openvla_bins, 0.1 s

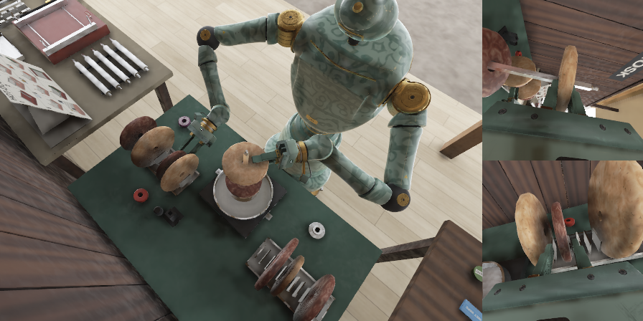R -221 -37 1024, -66 75 -4, -73 -63 27, 36. L 45 2 782, -98 20 -9, 0 -41 -91, 18. Base. Camera 1018, 3 -43 -90

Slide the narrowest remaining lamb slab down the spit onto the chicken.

123 133 128 128 128 128 83 128 136 145 128 130 126 0 128 128 128
